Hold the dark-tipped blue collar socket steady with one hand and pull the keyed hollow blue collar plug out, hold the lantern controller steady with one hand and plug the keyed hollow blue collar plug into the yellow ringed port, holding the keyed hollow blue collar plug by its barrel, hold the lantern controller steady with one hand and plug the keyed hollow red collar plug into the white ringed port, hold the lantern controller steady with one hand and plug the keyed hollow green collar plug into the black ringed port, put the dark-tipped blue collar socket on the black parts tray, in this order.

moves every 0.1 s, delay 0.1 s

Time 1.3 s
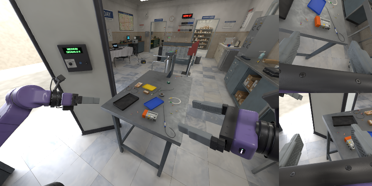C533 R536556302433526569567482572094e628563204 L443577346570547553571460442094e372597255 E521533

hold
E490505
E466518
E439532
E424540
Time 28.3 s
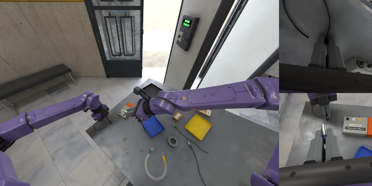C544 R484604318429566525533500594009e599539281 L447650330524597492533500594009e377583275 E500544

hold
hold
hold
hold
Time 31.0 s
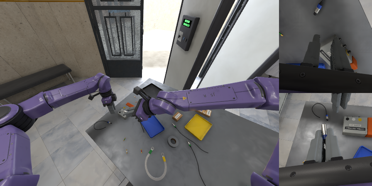C544 R484604318429566525533500594009e599539281 L458633342511597481487521597024e391575291 E500544

L540491532496459524500
L540491530499459523500
L540491529502460523500
L535497524505465520500
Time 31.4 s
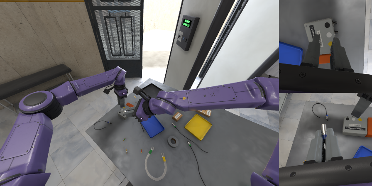C544 R484604318429566525533500594009e599539281 L471630352496597476442517579024e413571303 E500544

L529504519505472516500
L519512512505481510500
L510517507
L504514503502495502500
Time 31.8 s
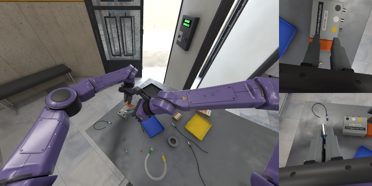C544 R484604318429565525533500594009e598539281 L479632358486597478419502559024e431571307 E500544

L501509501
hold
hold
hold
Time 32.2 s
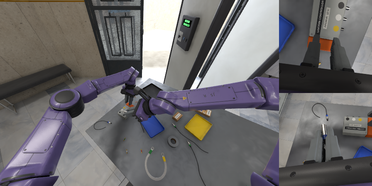C544 R484604318429566525533500594009e599539281 L480635358485597479418500557024e433573308 E500544

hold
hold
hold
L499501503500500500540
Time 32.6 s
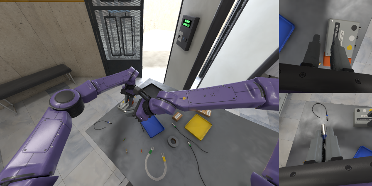C544 R484604318429566525533500594009e599539281 L480635358486597479418500557024e433573308 E500544

L498503506500500500540
L497506512500499500540
L496508518500498500540
L495511521500498500540
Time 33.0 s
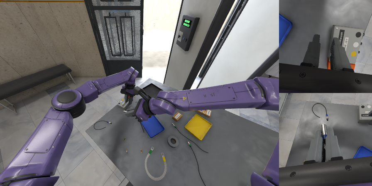C544 R484604318429565525533500594009e599539281 L479636361486597478417500556024e434573308 E500544

L494514521500498500540
L495519518500498500540
L497523513501498500530
L498525508
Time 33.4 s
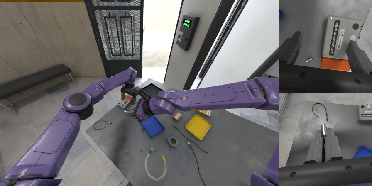C544 R484604318429566525533500594009e599539281 L478640367486596477416501554094e441577308 E500544

L499524504
L499522502
L499523501
L499522501497501498500
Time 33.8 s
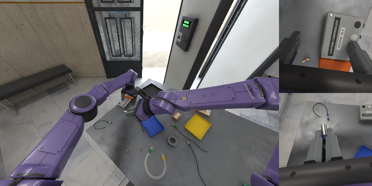C544 R484604318429565525533500594009e598539283 L477644370485597481415497553093e444580310 E500544

L499522501
hold
hold
hold
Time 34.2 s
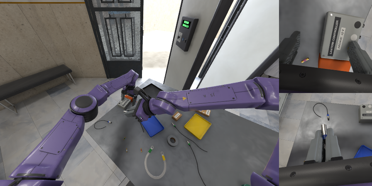C543 R484604318429565525533500594009e598539283 L477644370482597482415494552093e445581310 E500544

L499521501495502495460
L499521501495502495460
L501520500494502494460
L502522497494501494460
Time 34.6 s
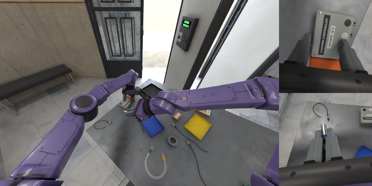C544 R484604318429565525533500594009e599539283 L477644371482597483415493553051e445580310 E500544

L501522497494501495460
L501522497494501495460
L499504505499500500500 B500500500
L497504506500500500512
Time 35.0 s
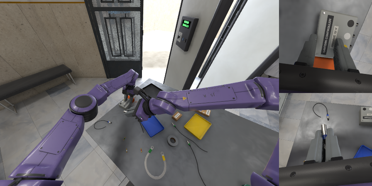C544 R484604318429565525533500594009e598539283 L478643371483597483415494553031e445580310 E500544

L496505506 B500500501
B500500501
L495504505500499501500
R498502504 L494504504
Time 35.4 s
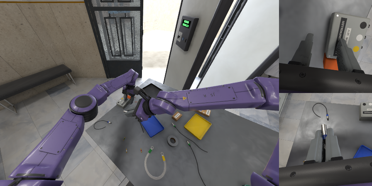C544 R484604318428565525533500594009e598539282 L478643370484597482415495553047e445580309 E500544

L495503504
R499501502 L497500501
L499495500
L499489499
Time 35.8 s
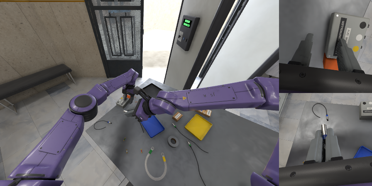C544 R484604318429566525533500594009e599539281 L477643370482597483415494552047e445579308 E500544

L501481500
L501475499500500500500
L501475500
L500479499
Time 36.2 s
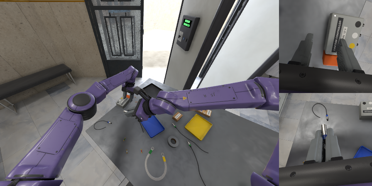C544 R484604318429565525533500594009e599539281 L477637370483597482415494552047e445577308 E500544

L500486500
hold
L499497500
hold
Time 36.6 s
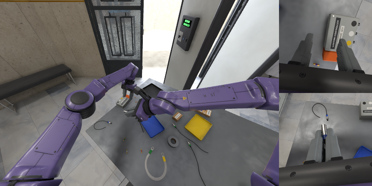C544 R484604318429565525533500594009e599539281 L477633370483597482415494552047e445574308 E500544

hold
hold
B502500500
B512500500
B526500499
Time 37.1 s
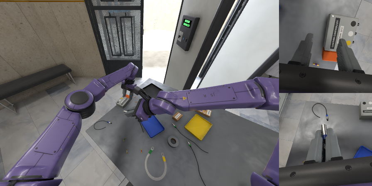C544 R484604318429565525533500594009e599539281 L477633370483597482415494552047e444574308 E500544

B536500494
L500505505 B534499491
B522499492
hold
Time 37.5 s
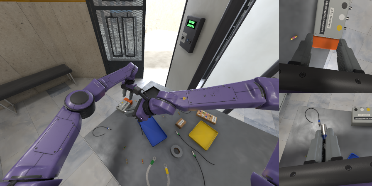C544 R484605317429566524533501594009e599539279 L477633370483597482415495552047e445574306 E500544

hold
hold
hold
hold
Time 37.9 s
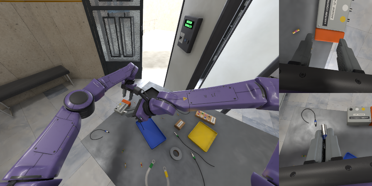C544 R484604318428565525533500594009e598539282 L477632371482597483415494552047e444574309 E500544

hold
hold
hold
hold
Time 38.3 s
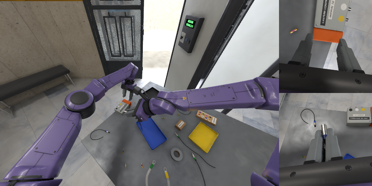C544 R484605317429566524533501594009e599539279 L477634370483597482415494552047e444574306 E500544

hold
hold
hold
hold
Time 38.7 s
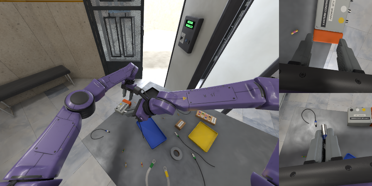C544 R484604318429565525533500594009e599539281 L477633370483597482415494552047e444574308 E500544

B500500500
L500500499500500500540
L498497497499500499540
L495493492498500498529
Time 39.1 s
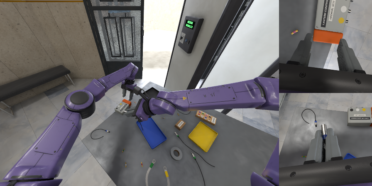C544 R484604318429565525533500594009e599539281 L477633370483597482415494552065e444574308 E500544

L492492486497500497500
L490496482497500497500
L491503483497499497500
L494510489
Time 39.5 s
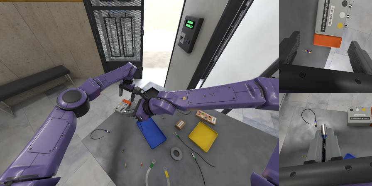C544 R484604318429565525533500594009e599539281 L475631367485597480415498553094e438572308 E500544

L497511494
hold
L500504499499500500500
hold
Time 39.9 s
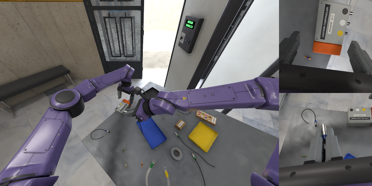C544 R484604318429566525533500594009e599539281 L474634364487597479415500552094e433573308 E500544

hold
hold
hold
hold
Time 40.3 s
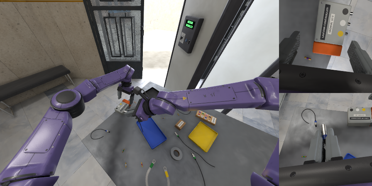C544 R484604318429565525533500594009e599539281 L474634364487597478415500552094e433573308 E500544

hold
hold
L499503502
L498508504
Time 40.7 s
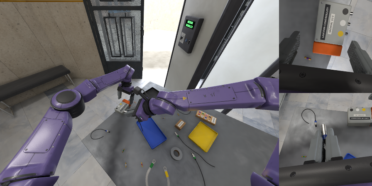C544 R484604318429565525533500594009e599539281 L474634364487597478415500552094e433573308 E500544

L496515506
L496521507
L496526506
L497527504
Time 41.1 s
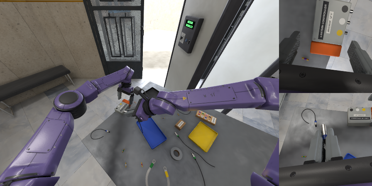C544 R484604318429565525533500594009e599539281 L473637365487597478415500552094e435575308 E500544

L498525502
L499521501
L500515500
L500509500
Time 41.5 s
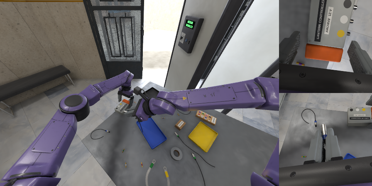C544 R484604318429566525533500594009e599539281 L472646366487597477414500552094e436580308 E500544

L500505500
hold
L500501500
hold
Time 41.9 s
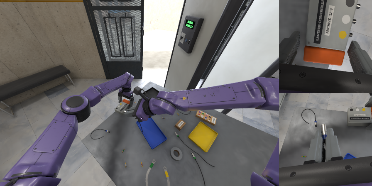C544 R484604318429565525533500594009e599539281 L472648366487597478415500552094e436581308 E500544

hold
R500499501 L500500500500500500460
R501497502501500500500 L500500500500500500460
R502494504502500500500 L500500500500500500460
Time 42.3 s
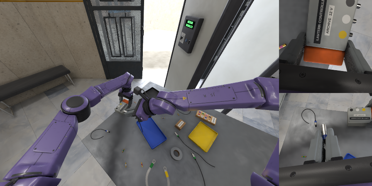C544 R484604318429566525533500594009e599539281 L472649367487597478415500552071e436581308 E500544

R503491505503501500500 L500500500500500500490
R504489506503501500500 L500499500500500500490
R504487507503501500500 L500498500500500500490
R504487508503501500500 L500493500
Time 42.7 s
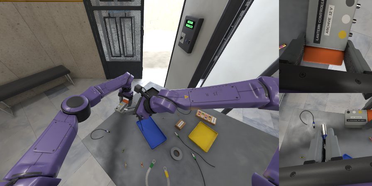C544 R485602319429565527534498594009e600539280 L472649367487597478415500552072e437581308 E500544

R504486508504501500500 L500485500
R504486508504501501500 L500470499
R505486507504501501500 L500456499
R505487507504501501500 L501445498500504499500
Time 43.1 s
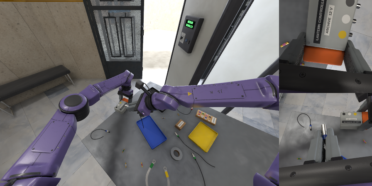C544 R486597322429563530534494594009e601538278 L472643366487597478415500552072e436579308 E500544

R505487507504502500500 L501443497500509497500
R505487507 L502450494500518493500
R505486507503501500500 L503460492501527490500
R504486506503501500500 L503469490501535488500
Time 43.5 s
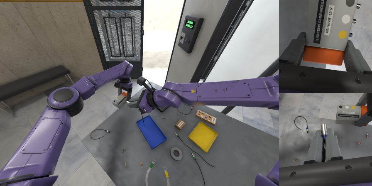C544 R488593324429562534536491593009e602538276 L473627366488597480421503562072e433570307 E500544

R505486506504501500500 L504474490502539486500
R505486506504501500500 L504477489503542486500
R505486506504501500500 L505478489505543486500
R505486506503501501500 L505478488506543487500
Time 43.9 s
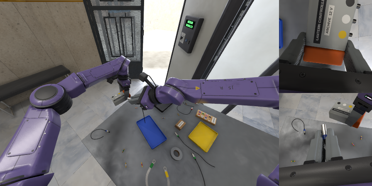C544 R490589326429561536537487592009e604538274 L474619363495599485450510586072e425565305 E500544

R505486505503501501500 L505478488507543487500
R506486505503501501500 L505478489508544488500
R506486505504502500500 L505478489509544488500
R506486505 L505478489510544489500
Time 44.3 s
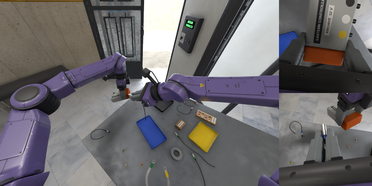C544 R491585328429559540538484591009e606538273 L476612359505600494503506600072e416562303 E500544

R506486505503502500500 L505477489511543490500
R506486505503501500500 L505478489513543491500
R506486505504501500500 L505477489514543491500
R506486505504501500500 L505478489515542492500
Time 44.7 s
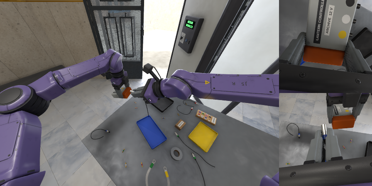C544 R493580330430557543539481590009e607537271 L477605356516599502548491587072e408561299 E500544

R506486504504501501500 L505477489516542493500
R506486504503501501500 L505477489518542493500
R506485504503501500500 L505477489519542494500
R507485504503501500500 L505477489520541495500
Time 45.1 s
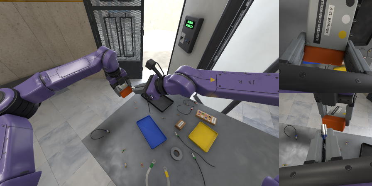C544 R495577331430555546540478589009e608538269 L479599353525596509577475559072e402561295 E500544

R507486504503501500500 L505477489521540496500
R507486503503501500500 L505477489522540496500
R507486503503501500500 L506477488523540497500
R507486503503502501500 L505477489525539498500
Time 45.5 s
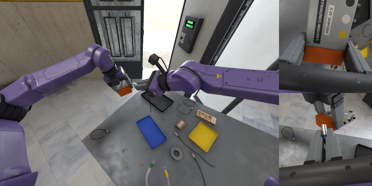C544 R497571332431554548541475587009e610538268 L480591349537591517592461506072e395561292 E500544

R507486503504502501500 L505476489526538498500
R507486503 L505476489527537499500
R507486503503501500500 L505476488527537500500
R505486503503501500500 L505478489527535501500
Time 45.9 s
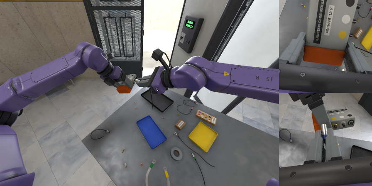C544 R500567333431551551543472586009e611538266 L482584346548584525584465458072e390562288 E500544

R501486505503501500500 L504479490526532501500
R493487507 L504484492521525501500
R485489509502501500500 L502487494515517500500
R481492509e481486508 L501493496508510500500
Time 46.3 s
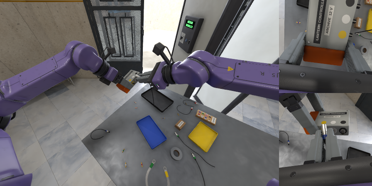C544 R499563335432550553544470585009e611537265 L483578343556578529565482426072e386563284 E500544

R482495508e482487507
R487496506e488491505
Re494496503 Le500504501
R498499501 L501499499501500500500
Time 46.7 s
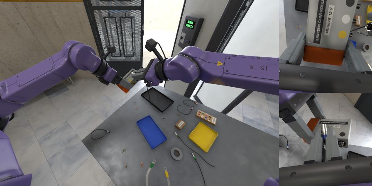C544 R495561337432550554544469584009e606533267 L484577342557576530560485421072e386563284 E500544

hold
L500499500
hold
hold
R501501499503501496500 L499500499498499499500
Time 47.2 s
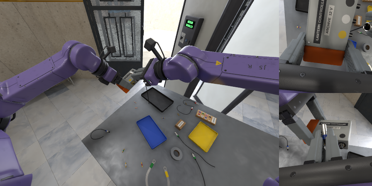C544 R494561338432550554544469584009e605533268 L484577342557576530560486421072e386564284 E500544

R501502499506503492500 L498501497495498499500
R501504498512505484500 L496503494490496499500
R501506498517506476500e475472487 L494504492486494499500
R502507498522506470500e473476492 L492505491482493499500
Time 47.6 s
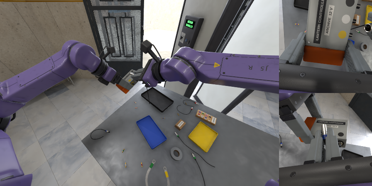C544 R494562338439552560543458580009e603530266 L483577341557578526562481424072e386564284 E500544

R502507498525504466500e474482500 L492506490480492499500
R502506498526500465500e476487504 L492507490479492499500
R502505499526496464500e478490505 L493506491479492499500
R501505498526492465500e481492503 L493506491480492499500
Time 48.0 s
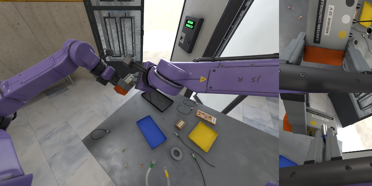C544 R495565337460553575524427564009e595524265 L480580338556582514568465435072e386564284 E500544

R500505499526489465500e486495503 L493505491480492499500
R499505499525485466500e492498503 L493505491480492499500
R498505500525481468500e497498501 L493505491480492499500
R497506500524478470500e503499498 L493505492481492499500
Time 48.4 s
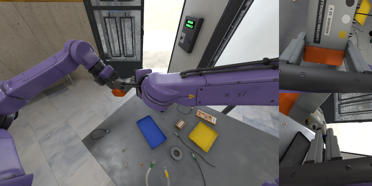C544 R495566337469544584485410541009e590521266 L478582336556583500572451451072e387564285 E500544

R497506500524475472500 L493505492481493499500
R496507499524472475500 L493505492481493499500
R496507499523469477500 L493505492481493499500
R495508500522467480500 L493505493481492499500
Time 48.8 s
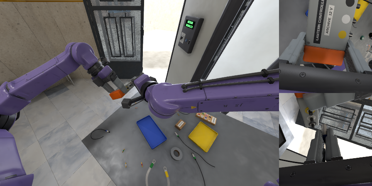C544 R494568337459534585454412513009e592522266 L476583333557581489575443466072e387566285 E500544

R495509500522465482500 L493505494481492499500
R494510499521465486500 L493505494482493499500
R493511499519467489500 L494504495484494499500
R490513499515474493500 L495504496487495499500
